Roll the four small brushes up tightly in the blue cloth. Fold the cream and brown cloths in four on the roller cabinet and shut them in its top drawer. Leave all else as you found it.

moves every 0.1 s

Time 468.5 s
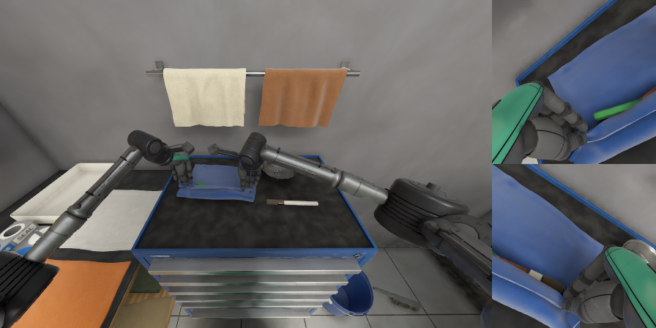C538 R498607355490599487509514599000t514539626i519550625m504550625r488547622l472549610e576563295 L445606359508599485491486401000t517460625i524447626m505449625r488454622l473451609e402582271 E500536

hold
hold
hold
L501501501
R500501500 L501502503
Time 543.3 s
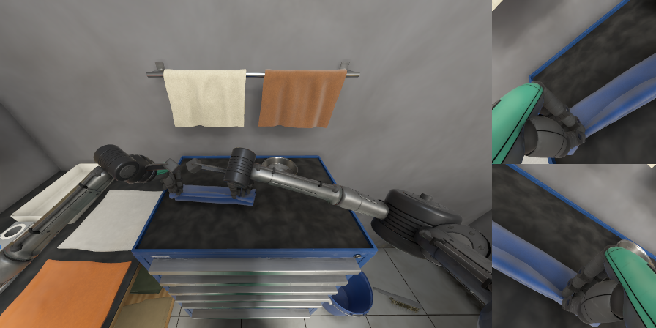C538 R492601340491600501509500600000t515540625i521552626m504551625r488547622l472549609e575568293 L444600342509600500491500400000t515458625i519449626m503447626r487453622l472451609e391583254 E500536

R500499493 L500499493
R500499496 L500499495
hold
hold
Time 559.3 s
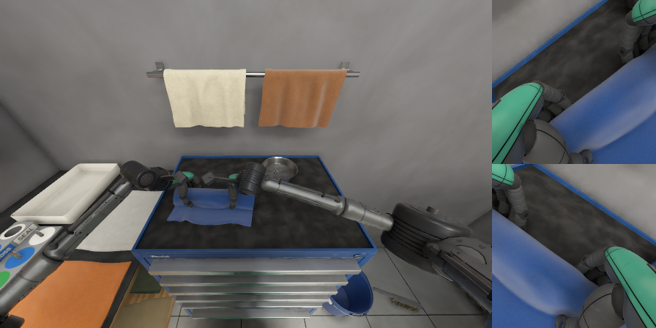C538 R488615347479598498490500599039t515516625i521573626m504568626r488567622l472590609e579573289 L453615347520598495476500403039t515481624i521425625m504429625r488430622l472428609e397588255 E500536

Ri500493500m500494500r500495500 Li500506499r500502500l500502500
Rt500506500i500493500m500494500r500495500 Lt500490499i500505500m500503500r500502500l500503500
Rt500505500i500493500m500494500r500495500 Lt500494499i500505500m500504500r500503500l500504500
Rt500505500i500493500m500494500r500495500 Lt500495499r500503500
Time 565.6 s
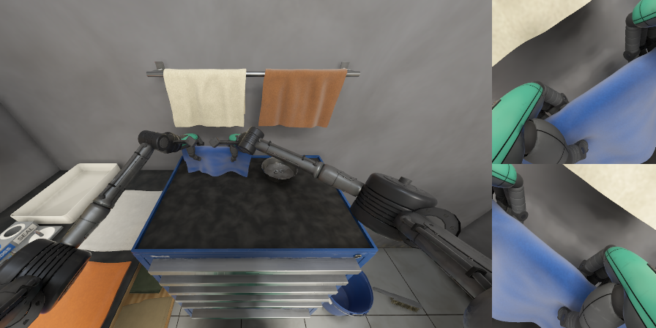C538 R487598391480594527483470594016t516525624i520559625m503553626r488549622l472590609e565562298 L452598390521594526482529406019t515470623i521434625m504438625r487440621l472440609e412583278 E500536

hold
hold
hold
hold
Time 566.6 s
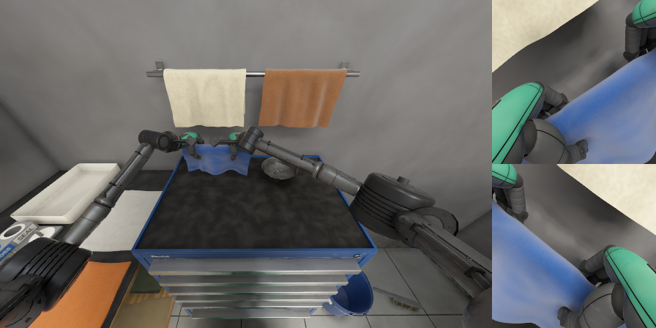C538 R487597392480594529483468593016t516525624i520559625m503553626r488549622l472590609e565562298 L452597391521594528482532407019t515470623i521435625m504438625r487440621l472440609e412583278 E500536

R500492499503499500500 L501492499504500500500
R500493499503499500500 L501493499503500500500
R500496498 L501496498503500500500
R499500496501500500500 L501499497
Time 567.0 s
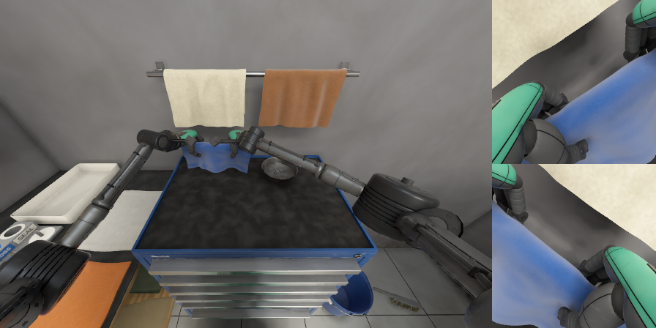C538 R487594392479592533483464592016t516525624i520559625m503553626r488549622l472590609e566563298 L452594391521592533482536409019t515470623i521435625m504438625r487440621l472440609e411584277 E500536

R499502495501500500500 L501502495
R499504494 L500504494
R499505493 L500505494
R499504493 L501505494
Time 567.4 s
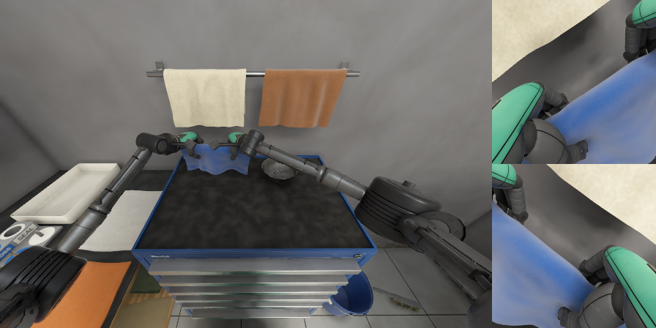C538 R487596390479592534483463591016t516525624i520559625m503553626r488549622l472590609e567564297 L452595389521592534482537409019t515470623i521435625m504438625r487440621l472440609e410585275 E500536

R500505493 L501505493
R500505493 L501504493m500503500r500502500
R500504492 L501504492
R499503492 L500504492
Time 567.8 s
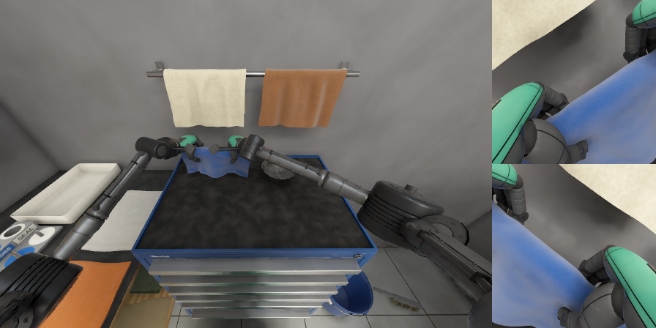C538 R487598387479592534483463591016t516525624i520559625m503553626r488549622l472590609e569566296 L452597386521592533482537409019t515470623i521435625m504439625r487440622l472440609e409587272 E500536

R499504492 L500504493i500506499m500503499
R499504493 L500504493t501490498l500501500
R500505493 L501504493
R500505494499500500500 L501504494499500500500i500506498m501504499
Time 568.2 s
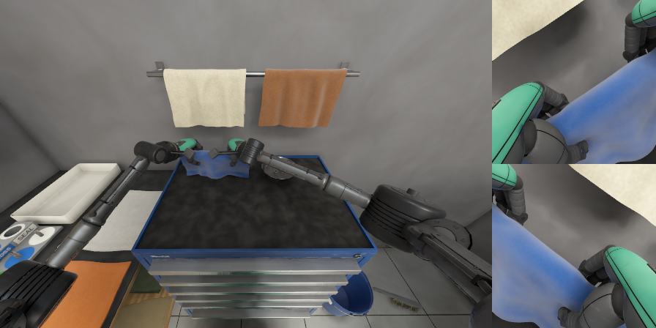C538 R487599384479592534483463591016t516525624i520559625m503553626r488549622l472590609e570567295 L452599383521592534482537409019t515471624i521435625m504439625r487441622l472440609e408588270 E500536

R500506494498500500500 L501505495498500500500r500502500
R499506495497500500500 L500506495498500500500
R500506496497500500500 L500507496497500500500
R499507497497500500500 L500507496497500500500
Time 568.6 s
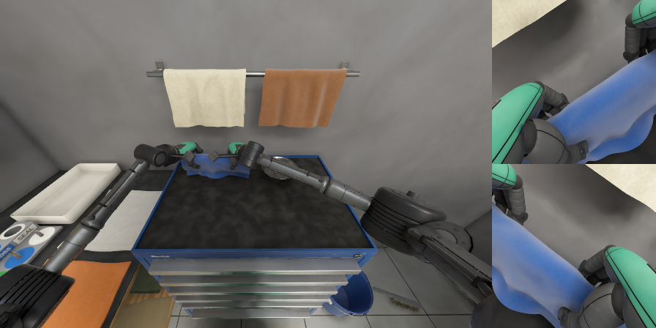C538 R487602382479593531483466592016t516525624i520559625m503553626r488549622l472590609e570568295 L452602381521593531482534408019t515471624i521435625m504439625r487441622l472441609e407588268 E500536

R500507497 L501506497497500500500
R500507496497499500500 L501507497498500500500
R500506496e501498500 L501506497498500500500
R500504498498500500500 L500504497
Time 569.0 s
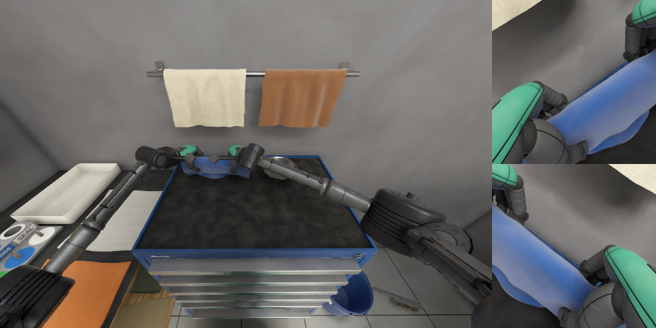C538 R487605381479594527483469593016t516525624i520559625m503553626r488549622l472590609e570569294 L452605380520594528482531407019t515471624i521436625m504439625r487441622l472441609e407589268 E500536

L500501499499500500500
hold
hold
hold
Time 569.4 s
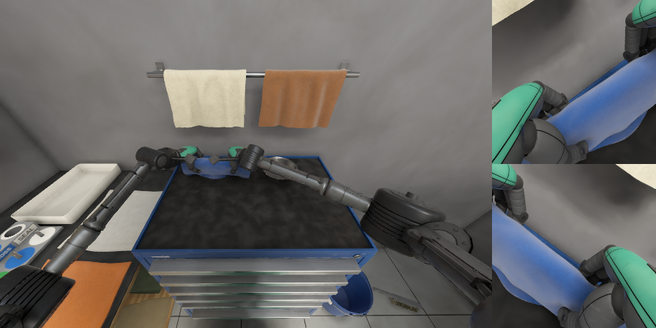C538 R487606381479594527483470594016t516525624i520559625m503553626r488549622l472590609e570569295 L452606380520594527482530406019t515471624i521435625m504439625r487441622l472441609e407589268 E500536

R500497497 L501497497
R500496494 L500496494
R500495492 L500495492
R500495492 L500495492
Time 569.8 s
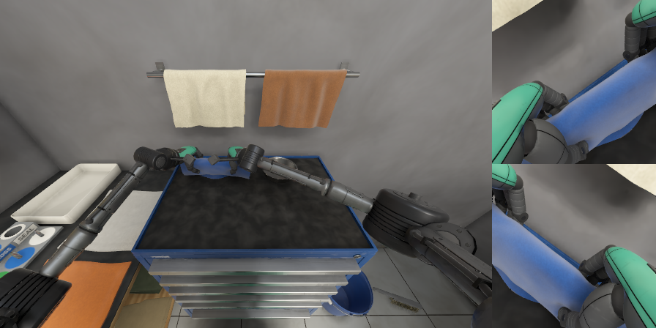C538 R487604379479594527483469594016t516525624i520559625m503553626r488549622l472590609e571569294 L452604377520594527482530406019t515471624i521435625m504439625r487441622l472441609e406589267 E500536

R500495493 L500495493
R500496493 L500496493
R500497493 L500497493
R500498492499500499500t500512498 L501497492499500500500
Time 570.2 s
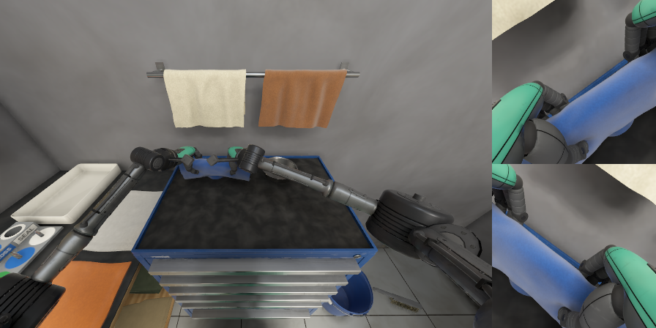C538 R487603376479594527483470594016t516525624i520559625m503553626r488549622l472590609e573569294 L452603375520594527482530406019t515471624i521435625m504439625r487441622l472441609e405589265 E500536

R500499492 L500498492
R500499492499500500500 L500499492499500500500
R500500492498500500500 L500501492
R500500492 L500501492499500500500
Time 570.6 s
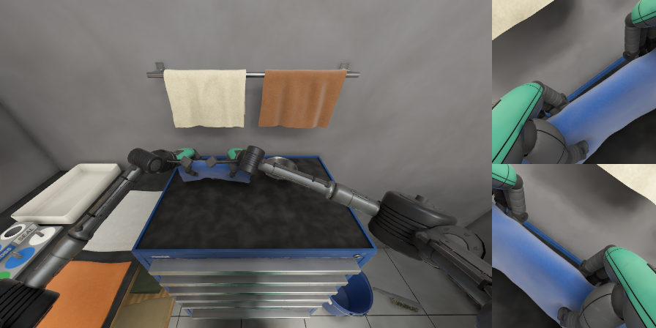C538 R487603372480595525483472594016t516525624i520559625m503553626r488549622l472590609e574569293 L452603371520595526482529406019t515471624i521435625m504439625r487441622l472441609e404589263 E500536

R500501492 L500500492498500500500
R500501492499500500500 L500500492
R500501492 L500500492
R500500492498500500500 L500501492499500500500
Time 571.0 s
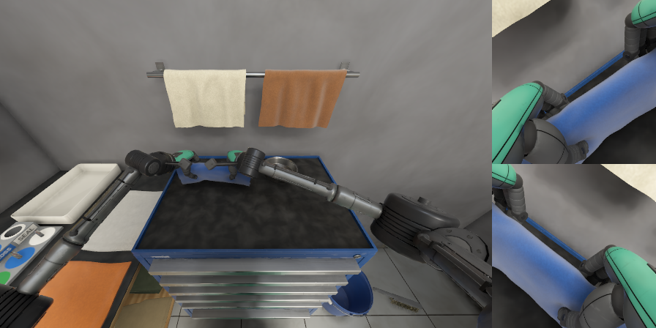C538 R487604369480595524483472595016t516525624i520559625m503553626r488549622l472590609e575570293 L452603368520595524482528405019t515471624i521435625m504439625r487441622l472441609e402590261 E500536

hold
hold
hold
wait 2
R501502498 L500501498499500500500
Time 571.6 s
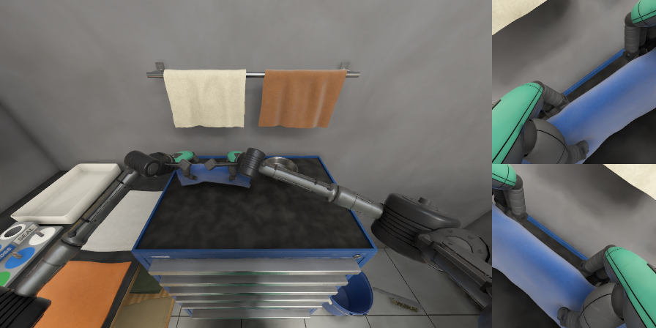C538 R487604368480595523483474595016t516525624i520559625m503553626r488549622l472590609e575570292 L452604367520595523482527405019t515471624i521435625m504439625r487441622l472441609e402590261 E500536

R500504496499500500500 L500504496
R500506495498500500500 L500506495498501499500
R500506495 L500506495498501499500
R501506496498500500500e503499500 L500505495498500500500
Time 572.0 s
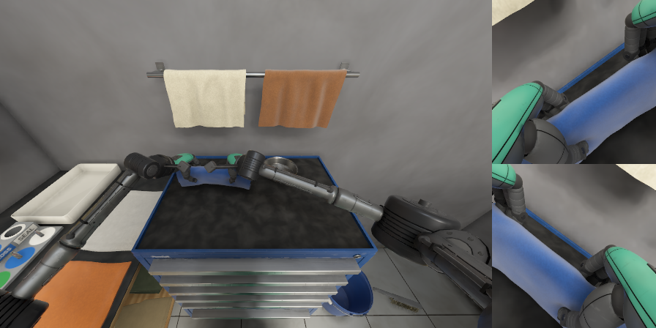C538 R487606367480596521483475595016t516525624i520559625m503553626r488549622l472590609e575571292 L452606366521595521482525405019t515471624i521435625m504439625r487441622l472441609e401590260 E500536

R501506496 L500505495498500500500
R501505496498499500500 L500505496498500500500
R500506495497499500500 L500506496497500500500
R500506496497500500500 L500506496497500500500
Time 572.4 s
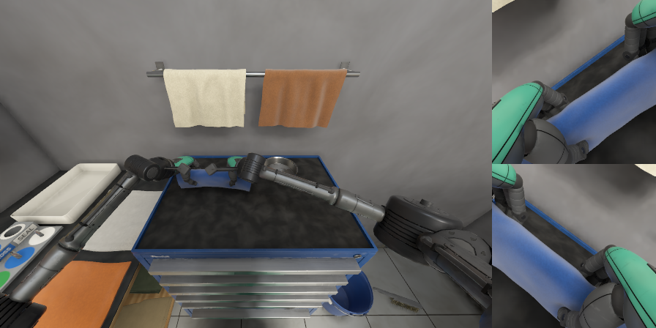C538 R487608365480596518483478596016t516525624i520559625m503553626r488549622l472590609e576571292 L452608364521596518482522404019t515471624i521435625m504439625r487441622l472441609e401590259 E500536

R500506496497500500500 L500506496497500500500
R500506496497500500500 L500506496497500500500
R500506497497500500500 L500506496497500500500
R500506497497500500500 L500505497497500500500
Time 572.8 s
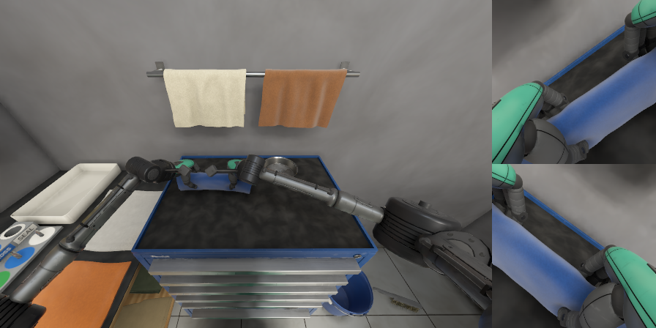C538 R487611364480597515483482597016t516525624i520559625m503553626r488549622l472590609e576572291 L452611362521597514482518403019t515471624i521435625m504439625r487441622l472441609e401590259 E500536

R500506497497500500500 L500505497497500500500
R501505497 L500505498
R500505498498500500500 L500505498499500500500
R500505498 L500504498499500500500
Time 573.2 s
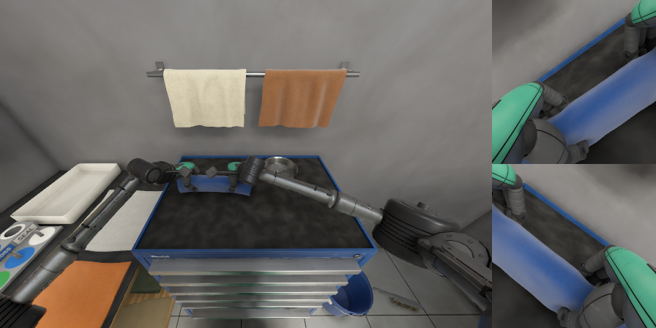C538 R487613363480597512483485597016t516525624i520559625m503553626r488549622l472590609e576572291 L452613361521597511482515403019t515471624i521435625m504439625r487442622l472441609e401590258 E500536

R500505498 L500504498
R500504498499500500500 L500503499499500500500
hold
R500502500
